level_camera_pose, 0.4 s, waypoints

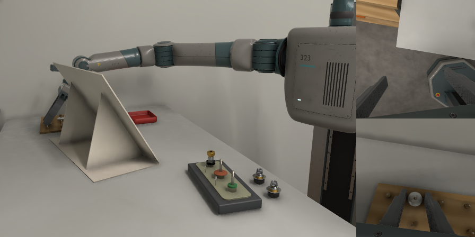R -518 335 1237, -55 81 -21, -35 0 94, 41. L 402 163 468, 0 100 0, -62 0 79, 128. Base. Camera 361, 0 26 97, 100 1 0
R370584559445581479465500594041 L601541367500600500438500579128 B500500500

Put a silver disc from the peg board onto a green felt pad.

R371584559445581479465500594001 L600541367
